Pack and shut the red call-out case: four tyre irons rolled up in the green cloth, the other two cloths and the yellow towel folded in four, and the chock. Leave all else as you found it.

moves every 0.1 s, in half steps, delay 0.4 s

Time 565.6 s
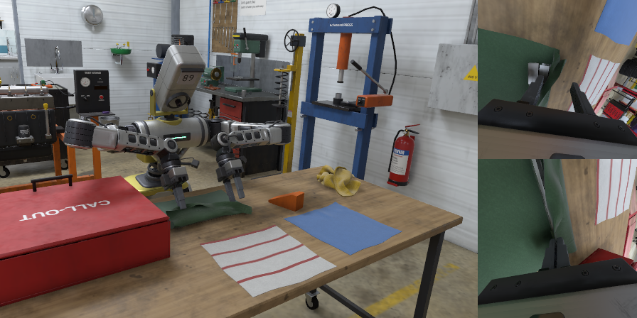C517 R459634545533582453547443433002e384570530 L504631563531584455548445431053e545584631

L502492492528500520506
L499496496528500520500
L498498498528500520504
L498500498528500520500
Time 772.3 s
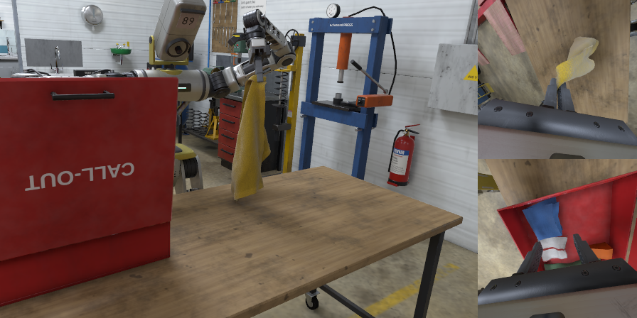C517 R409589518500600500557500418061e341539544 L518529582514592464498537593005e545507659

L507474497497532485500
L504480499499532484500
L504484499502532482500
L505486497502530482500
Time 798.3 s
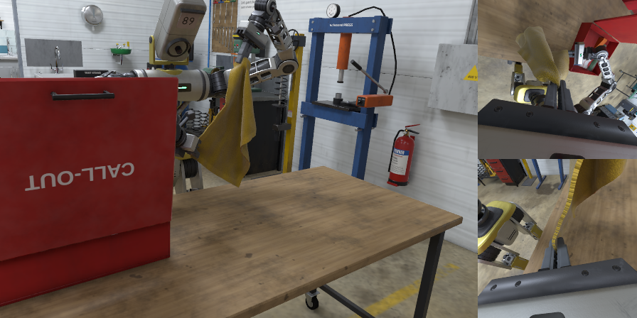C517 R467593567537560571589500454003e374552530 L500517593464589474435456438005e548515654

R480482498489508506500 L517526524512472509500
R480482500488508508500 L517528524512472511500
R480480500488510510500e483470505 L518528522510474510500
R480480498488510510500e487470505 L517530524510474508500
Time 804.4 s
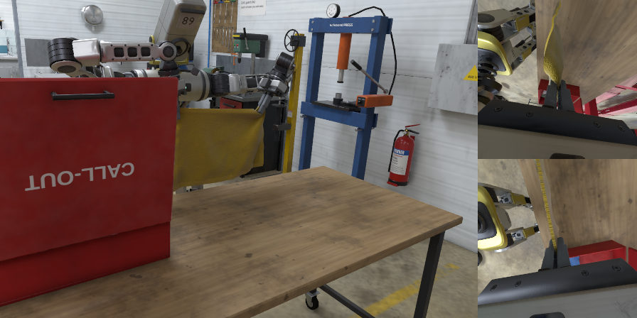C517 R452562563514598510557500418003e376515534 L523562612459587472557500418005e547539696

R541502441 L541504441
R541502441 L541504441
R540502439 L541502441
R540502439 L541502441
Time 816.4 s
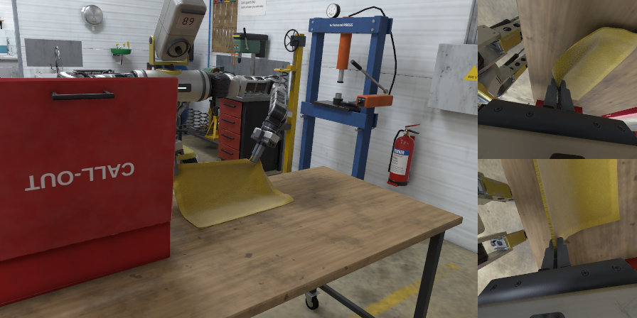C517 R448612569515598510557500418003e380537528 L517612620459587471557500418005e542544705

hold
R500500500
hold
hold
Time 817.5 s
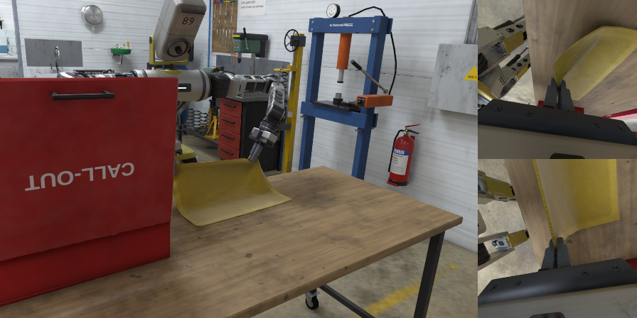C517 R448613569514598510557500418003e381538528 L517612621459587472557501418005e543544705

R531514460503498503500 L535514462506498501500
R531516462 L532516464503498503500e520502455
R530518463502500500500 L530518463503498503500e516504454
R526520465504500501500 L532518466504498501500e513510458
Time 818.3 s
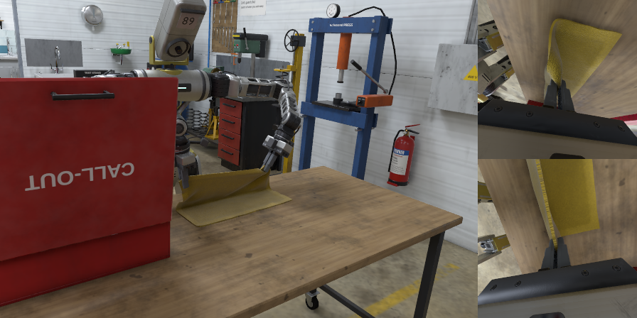C517 R460618554511598514559505419003e388541528 L530617606456586476558507419005e551547688

R518530475502498502500 L521530478506498501500
R517530479503500503500 L521530480504498501500
R514526483 L517528485504498501500
R511526486502500500500 L515526489504498501500
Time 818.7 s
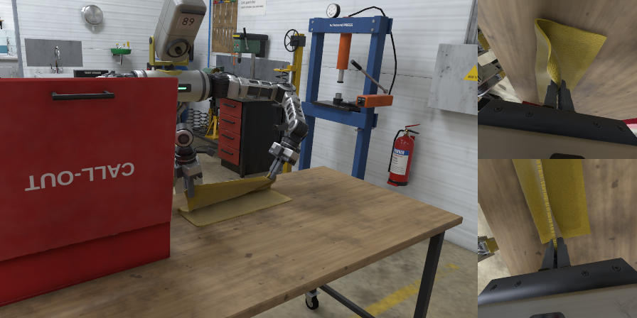C517 R465624548510598517559508420003e393545528 L535622600455586477559510420005e552550680

R509526488502498500500 L512524490504498501500
R508526490502498502500 L512526490504498501500
R510526492502500502500 L512526492504498501500
R508522491502500500500 L511522494
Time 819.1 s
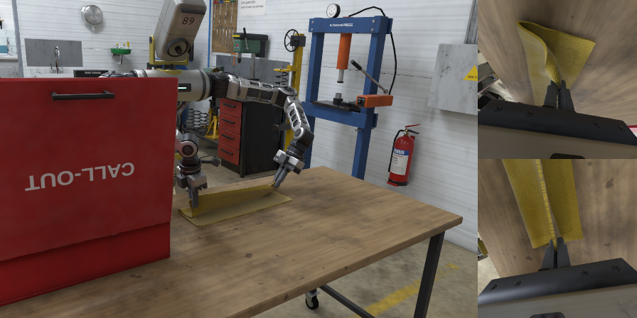C517 R469631543508598519560510421003e398550529 L540630595453586479559513421005e553554671

R506518493502500500500 L509518496502500500500
R501510494 L505510497502500500500
R500504498
hold
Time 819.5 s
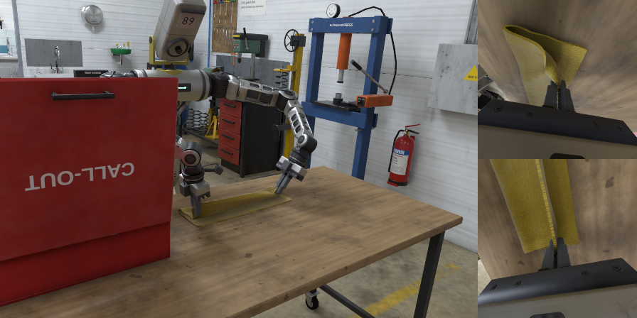C517 R472636541507598520561512421003e402554530 L542635593452586481560516422005e553557666

R498500500
hold
R498500500500500500511 L502500500500500500510
R501500496497500497500 L504502499497500497500
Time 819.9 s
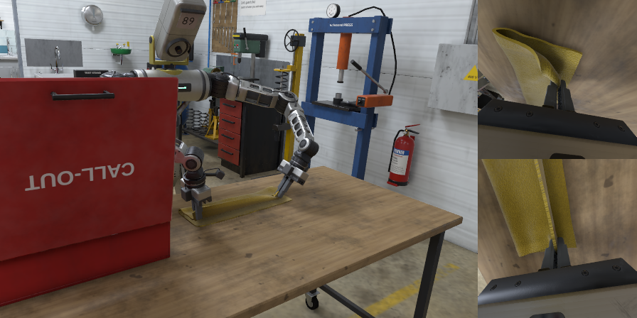C517 R472638540507598521561512421003e403555530 L543637592452586481560516422005e553558665

R504502493493500494517 L505502495493500494518
R508502491489500494500 L506500489490500492500
R510500490488500491512 L509500488488500491512
R513500486490500492500 L511502486489500494500
R514500483493500494500 L515502487491500494500
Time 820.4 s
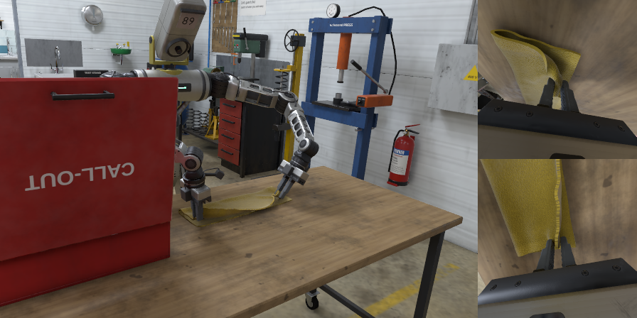C517 R472638539509598519561510421027e402554530 L543637592453586480560514421027e553558665

R509500486495500497500 L512500490
hold
hold
hold
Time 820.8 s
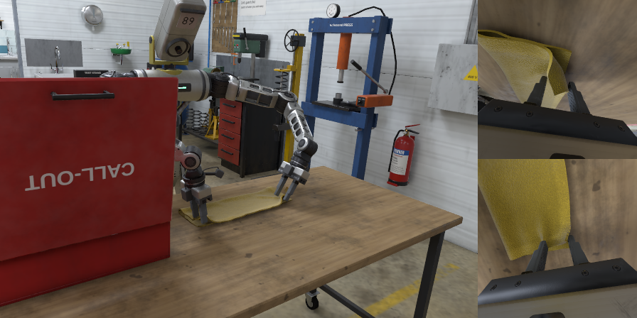C517 R475638536514598511561500421040e402554530 L546638589459587472561503421040e553558667

R502500500500500500516 L500500498500500500516
R505500495 L504502493
R508500490500500500512 L509500488500500500513
R511496486 L511496488
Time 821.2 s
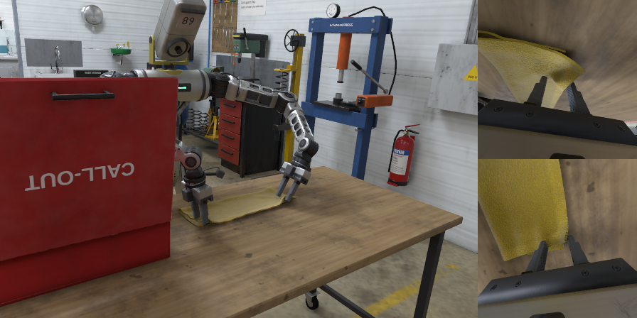C517 R475638536515598510561499421040e402554530 L547638589459587472561503420040e553558667

R510490490 L508492490
R503482495 L505484497e502488498
R497474497 L499476504e505480507
R490458498e489470494 L497466514502496500500
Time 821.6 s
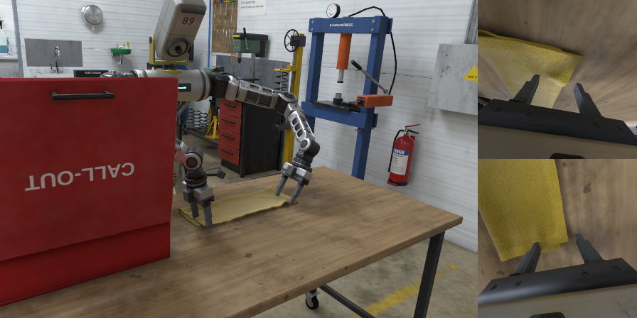C517 R476638534515598510561499421068e403554530 L548638587459587472561503421068e553559665

R484444499502504502500 L496462520504492499500
R474442497501516504500 L496474520509482498500
R468448495501526504500 L497490514513472499500
R465450493501532506500 L499496512515468499500
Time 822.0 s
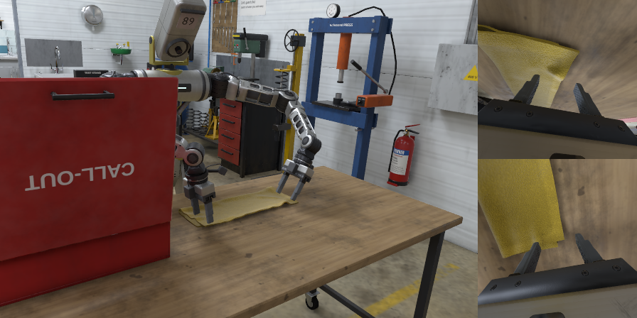C517 R477634533515598510561499421068e403552530 L548634587459587472561503421068e553556665

R461452490501534506500 L499498512515470499500
R459454491502534509500 L499500514515470497500
R457456491502534509500 L497500514515468497500
R457460489501534506500 L497502514515468497500
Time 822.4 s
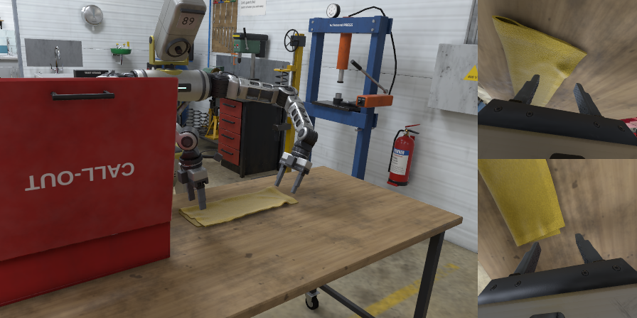C517 R470620532513599508547501412068e395542528 L548629591466590472575508434068e554552671

R455464488501534506500 L497502516515468497500
R457472489501534506500 L497502516515468499500
R462478488501532506500 L497502516515468499500
R464484488501532504500 L497502516515470497500
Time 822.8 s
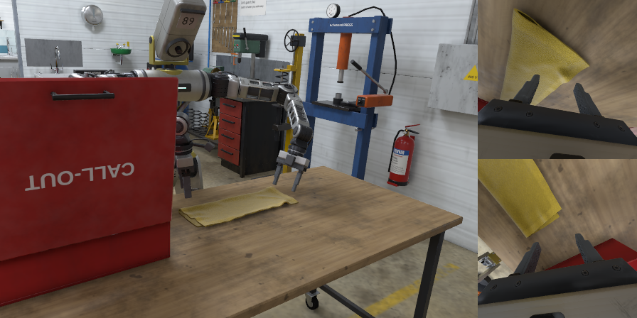C517 R461610529510599506522503403068e386536528 L547629594474593475588513455068e554550673

R466486489499534504500 L497502516515470497500
R466488489499534504500e472486506 L497502516515468499500
R466490487500534502500 L497504516515468499500
R464492488502534502500 L497504516517468497500
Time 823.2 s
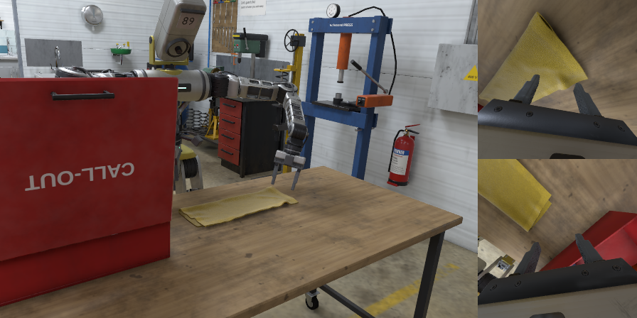C517 R452605527507600504497504400068e378533529 L547629597481596480596515478068e553549675

R462494486501534504503 L495504513515468497500e502492492
R462496486499534504500 L495506513513468499500e502490492
R464496486499534504500 L495508513510468500500e500498498
R462496488499534504500 L494508511508466500500e500502500
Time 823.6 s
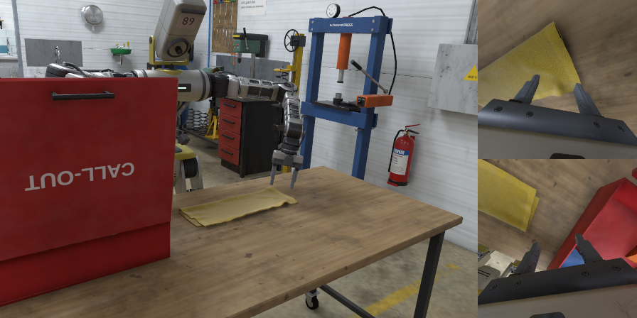C517 R444603524506600502471504404068e371532531 L546630601486598488599514504068e554548674

R462496486499534504500 L494510511506466499500
R462494486499534504500 L496510509504466499500
R464494486501532504500 L496510509504466501500
R466496489502530502500 L496510507504468501500
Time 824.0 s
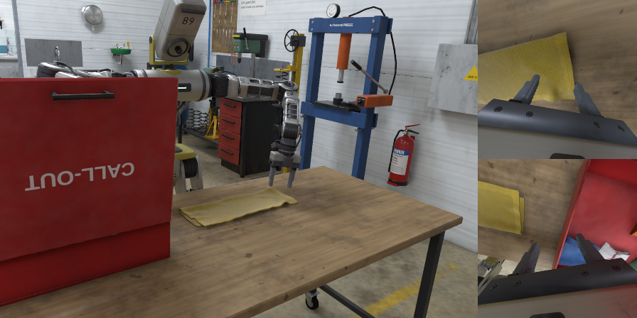C517 R437602522504600501450503414071e366531532 L545631603489599492596513526068e554547673

R470498489500526502500 L497510505504472501500
R477498493500518502500 L497506503502480500500
R487498495500512502500 L497504503502488500500
hold
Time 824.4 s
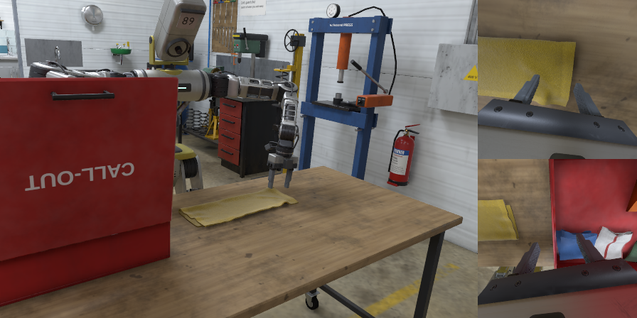C517 R428601518501600501428501431071e359532535 L544634605491599494585511552068e554548674

R498500498500502500500
hold
R500500500
L500500498500500498497
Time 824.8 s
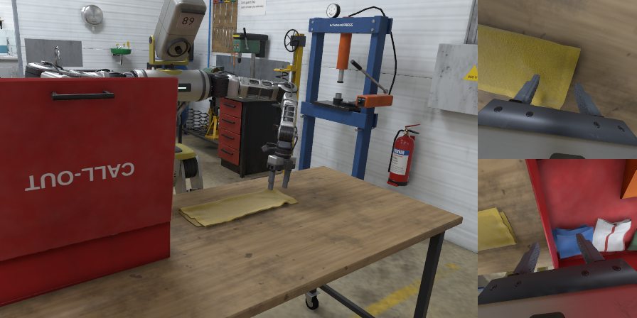C517 R425601517500600500421500438071e356532536 L544635606492600494579510561068e553549674

L506498489
L511498478500500498493
L522496462503500497500
L532494447506500493491
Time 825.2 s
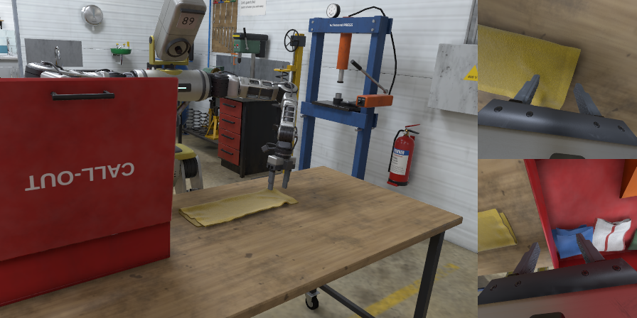C517 R425600517501600500421501439071e356532536 L544635606492600494579509561065e554549674

L536492434506500491500e500498431
L537494430506500493497e496500422
L533504440505500495500e493506429
L526514452503500497500e491510445
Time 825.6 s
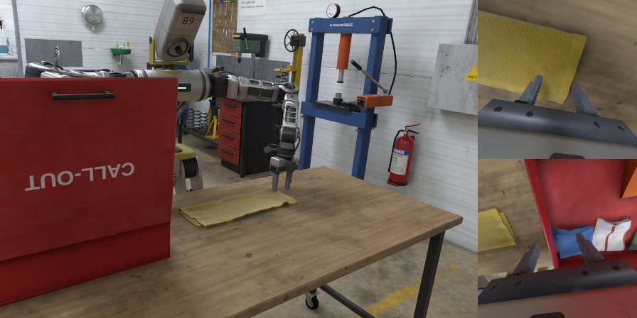C517 R425600517501600500421500439071e356532536 L548634598495600497579506561049e554549666

L522524466
L515530477
L506530489
L500528498
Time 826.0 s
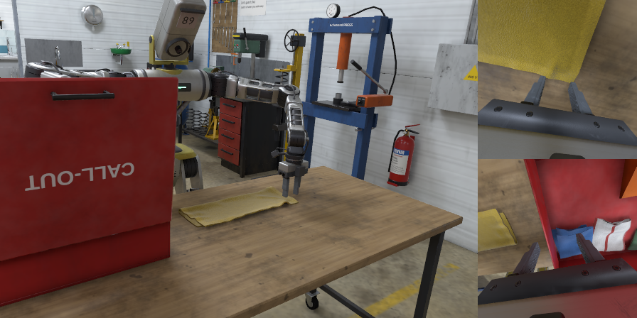C517 R425601517500600500421500439071e356532536 L555634585499600500579500561046e553550651

L497522505
L492514510
L488506516
L488502518
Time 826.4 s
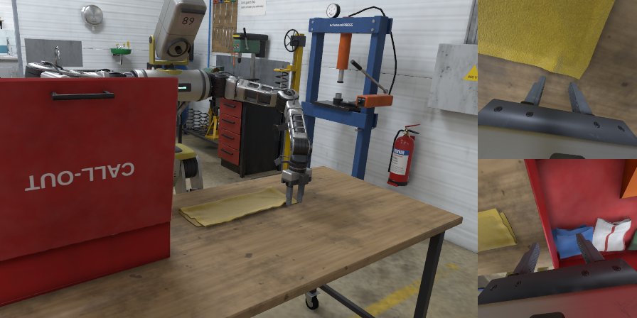C517 R425601517501600500421501439071e356532536 L557640582499600500579500561046e551553647

L488500518
L486498517
L486498516
L491500514
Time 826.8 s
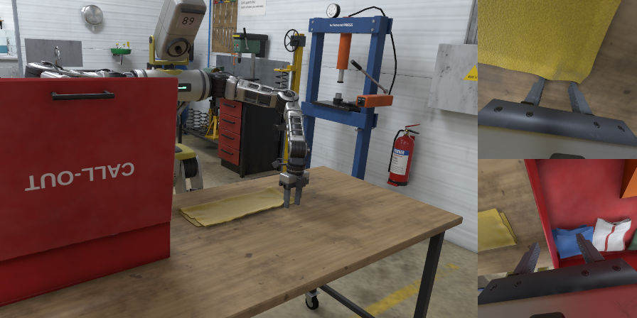C517 R425601517501600500421501439071e356532536 L555643584499600500579500561046e552555648

L494500509
hold
hold
hold
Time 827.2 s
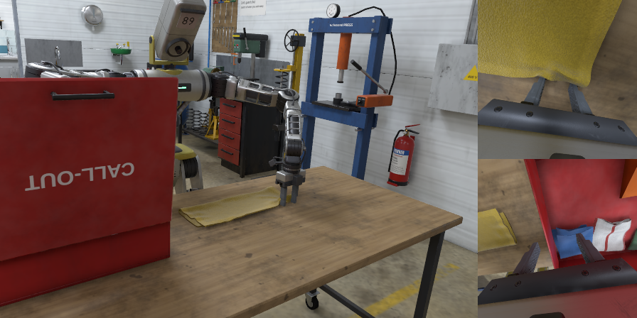C517 R425601517501600500421501439071e356532536 L552643588500600500579500561046e552554652

L506498493
L509494488500500500505
L511484488
L509474494500500500507
L503462505e505474513
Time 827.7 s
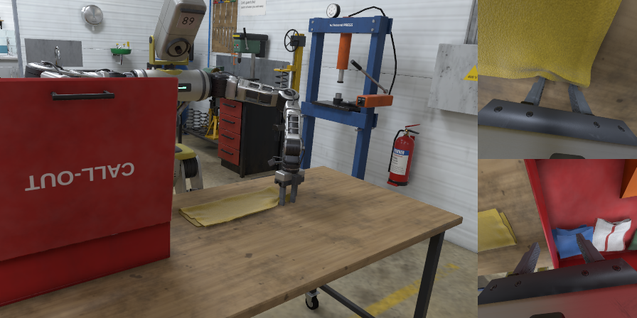C517 R425601517501600500421501439071e356532536 L552642589500600500579500561046e553554652

L496456518500500500505
L487466534497500503500
L478484546494500507503
L472498553494500507500
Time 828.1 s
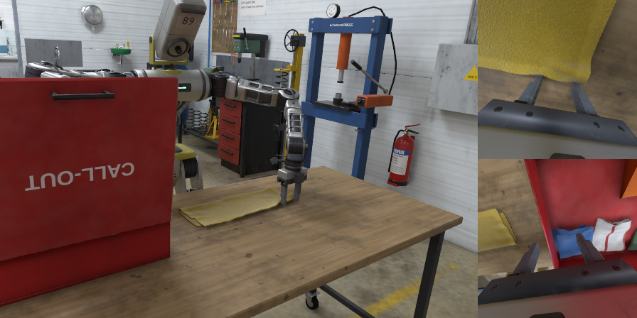C517 R425601517501600500421501439071e356532536 L554638587499600500579500561058e553551653

L470506555494500507500
L471510549494500507500
L477514540497500505500
L482516529
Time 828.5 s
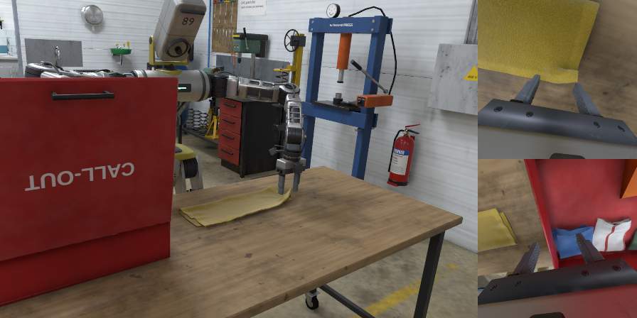C517 R425600517501600500421501439071e356532536 L551632595497600497579504561066e554549664

L488514520500500502503
L494508511
hold
hold
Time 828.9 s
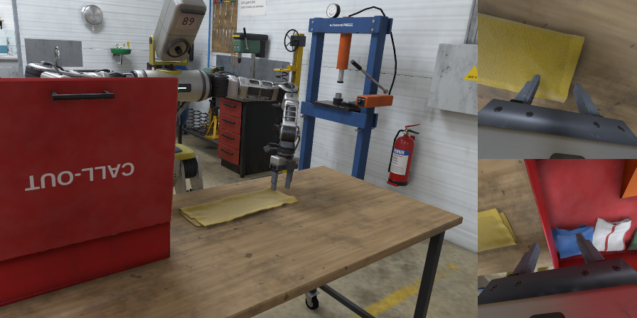C517 R425600517501600500421501439071e356532536 L545635605493600494579510561066e554549674

hold
hold
hold
L498510498502500498500
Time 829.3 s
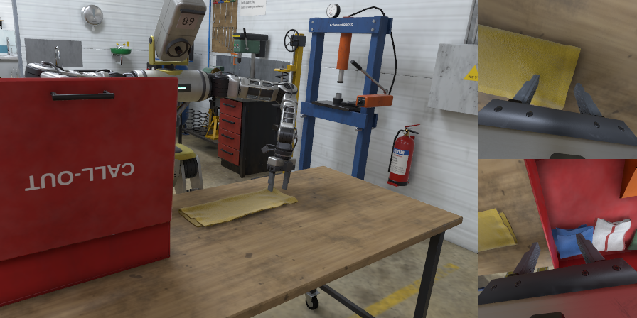C517 R425601517501600500421501439071e356532536 L544636607492599494578510561069e553550675

L498520498503500497500
L500524500
L500522500
L500518500e501500488
L500516500
hold
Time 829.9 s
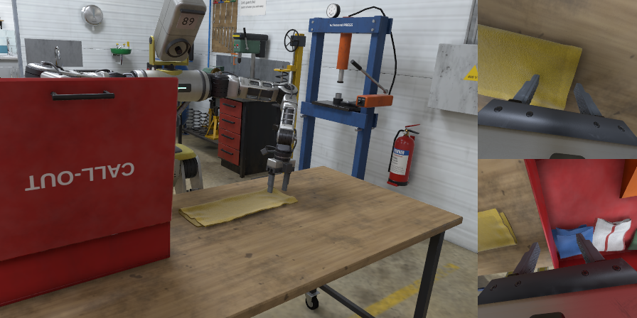C517 R425601517501600500421501439071e356532536 L543638606493600495579509561069e554550673

hold
hold
hold
L500506500502500498492
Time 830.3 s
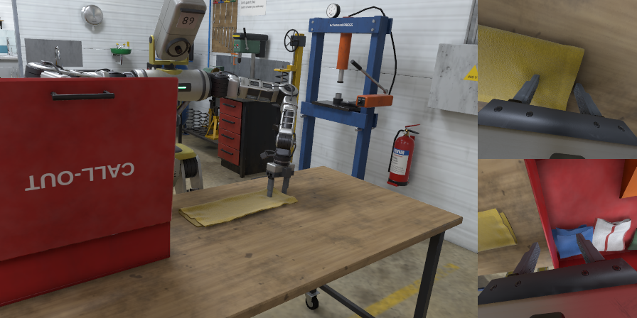C517 R425600517501600500421501439071e356532536 L544642606494600495579508561069e554551671

L498506500
L497504497500500500492
L493504496498500502500
L493506496500500502493
L491504496500500502500
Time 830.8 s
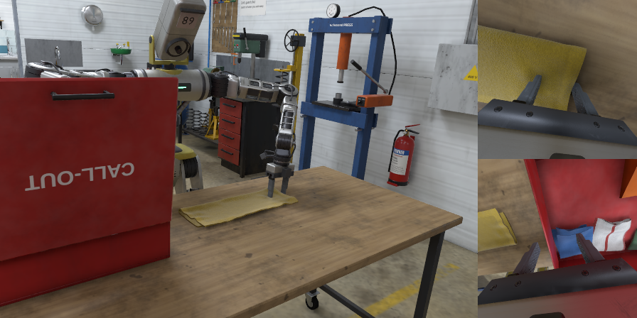C517 R425601517501600500421501439071e356532536 L543642606494600496579507561061e554551670

L493504494500500502492
L493506494497500503500
L493504496497500503493
L491504496497500503500
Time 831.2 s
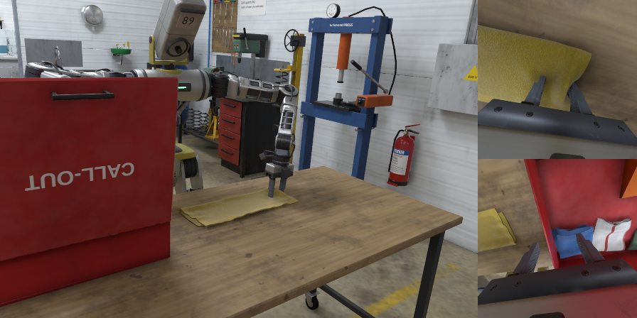C517 R425600517501600500421501439071e356532536 L542642605493600494579509561045e554551670

L493506496499500504500
L495504497
L496504499
hold
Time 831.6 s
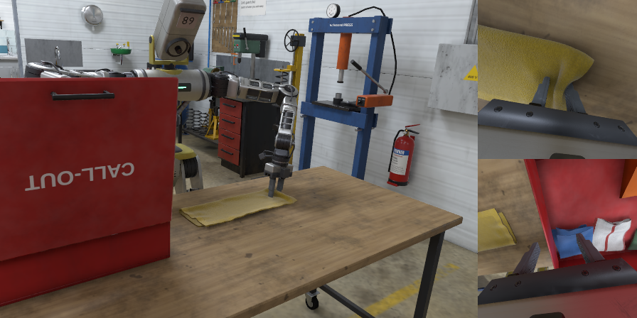C517 R425601517501600500421501439071e356532536 L541642604490599492578513561030e554552670

hold
L494504499500500502490
L493502496497500503490
L493502496500500502492
L491502494
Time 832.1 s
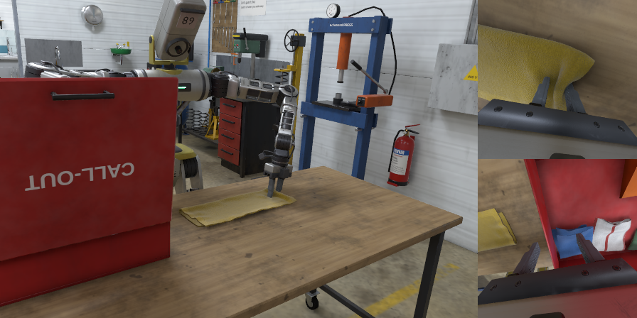C517 R425600517501600500421501439071e356532536 L540642603489599492578514561030e554552670

hold
hold
L498502500
L498502500500500500493
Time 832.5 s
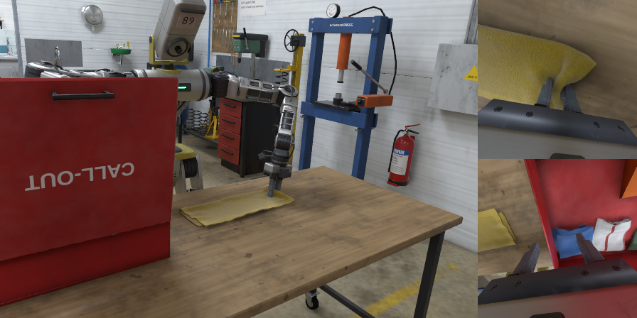C517 R425600517501600500421501439071e356532536 L539642603488599490578516561014e554552670

L498502500500500500493
L500502502500500500495
L500502502500500500495
hold
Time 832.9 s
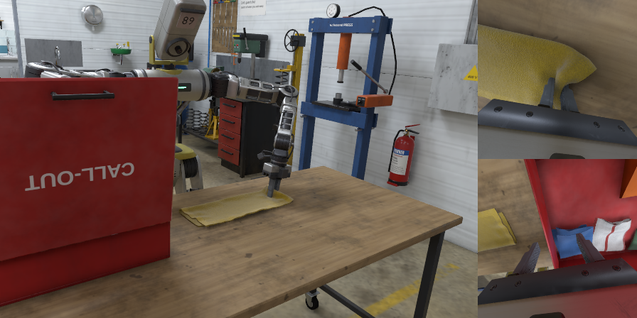C517 R425600517501600500421501439071e356532536 L538642602488599491578515561013e554552670

L500502500
L500500500
hold
hold
L500500500
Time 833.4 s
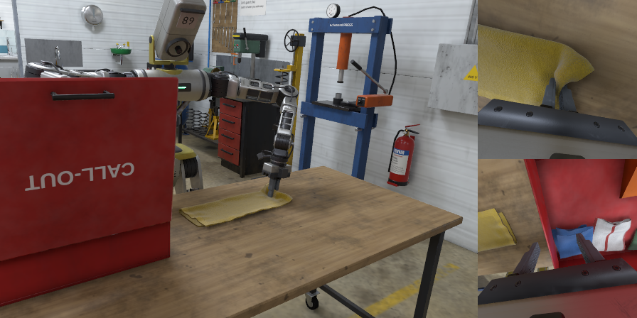C517 R425600517501600500421501439071e356532536 L538642602488599491578515561009e554552670

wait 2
L496492499502502498500
L495480497506502493500
L493466492509500488500
L492456490511500486500
L486450487511500486500
L483446486508500490500
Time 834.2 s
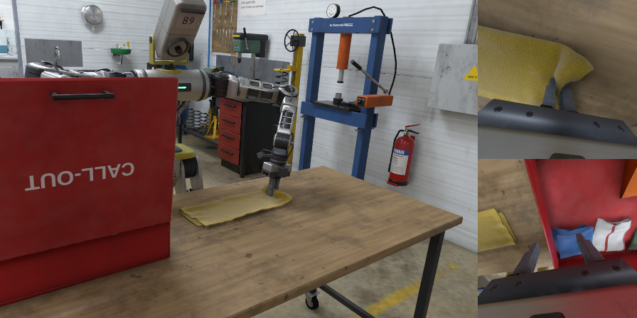C517 R425600517501600500421500439071e356532536 L538639602490599493579512561008e554551669

L479446483506500493500
L476446480503500497500e501474476
L470448477502500498500
L465454472502500498500
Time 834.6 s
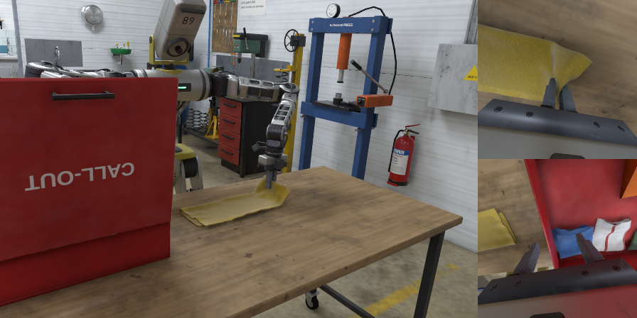C517 R425601517501600500421501439071e356532536 L535629599500600500579501561008e554548664

L460462469503500497500
L458466467503500497500
L456470464503500497500
L455476464
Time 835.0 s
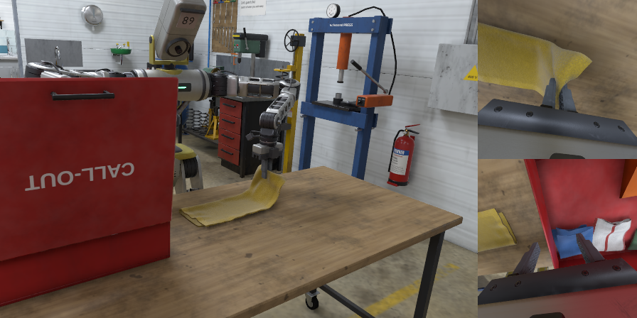C517 R425600517501600500421500439071e356532536 L530619595501600501579498561008e554544660

L451482461503500497500
L451488461503500497500e479490434
L449490461503500497500e475486435
Re502498500 L451494461
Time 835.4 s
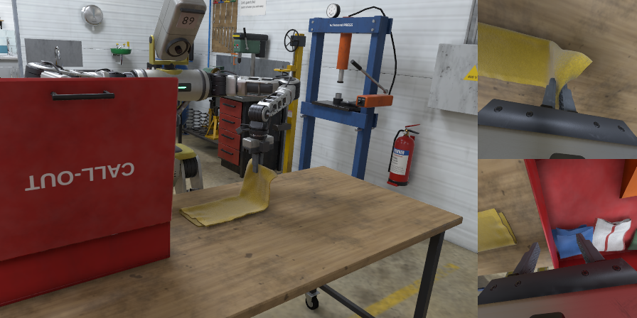C517 R425600517500600500421500439071e356532536 L520612588504600503579495561008e553541649

L451500461503500497500
L451504459503500497500
L451512461503500497500
L451512461
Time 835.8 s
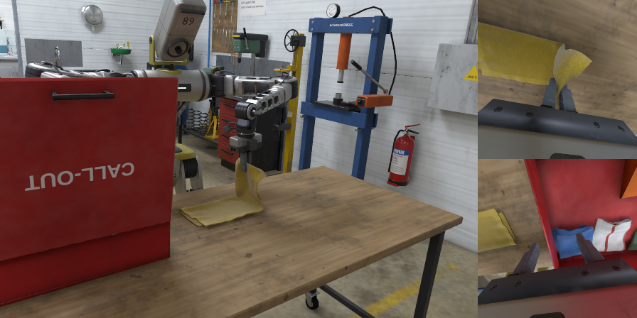C517 R425601517500600500421501439071e356532536 L508609578507600505579492561008e547539632

L456514466500500498500
L465514472501502496500
L470518475
L470522477502500498500
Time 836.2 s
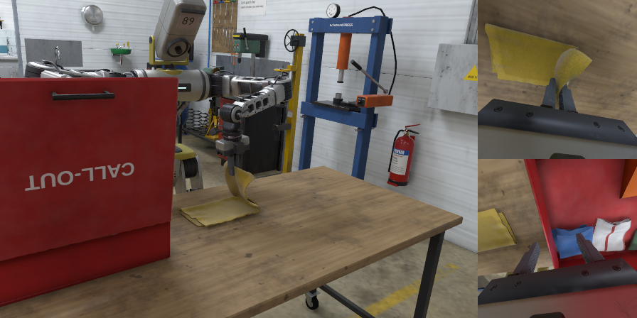C517 R425601517500600500421500439071e356531536 L499610571509599507578489561008e541539622

L470522477
L472522478502500498500
L474524478501500496500
L474526478
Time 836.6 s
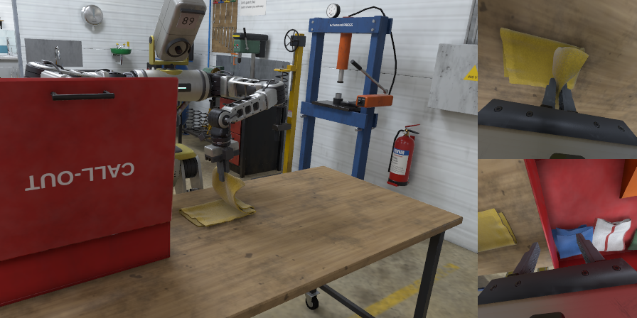C517 R425600517500600500421500439071e356531536 L491614564511599508578487561008e533542613

L476530480500500498500
L479534483
L483534486
L484534486500500498500
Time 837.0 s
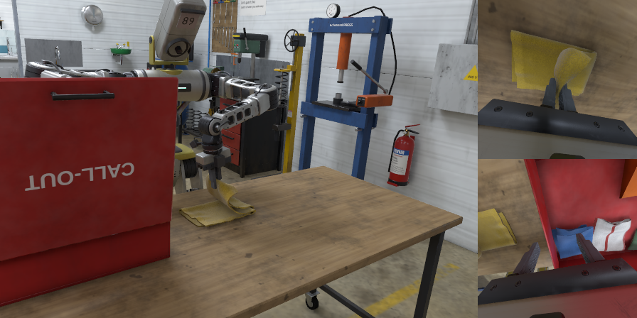C517 R425600517500600500421500439071e356531536 L485619560512599509578485561008e526546606

L486532489
L490530492
L493528494
L495528497e485510493
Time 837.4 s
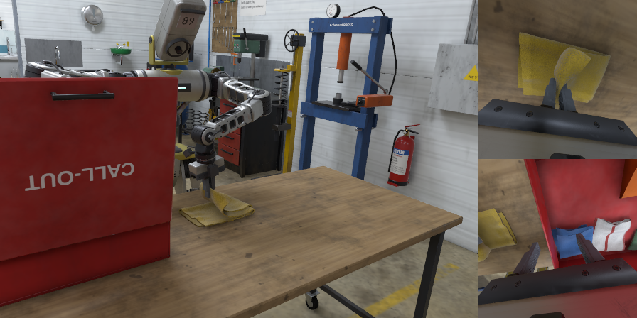C517 R425600517500600500421500439071e356531536 L480627556513599510578483561008e519552601

L495526497
L495522497
hold
L500504498
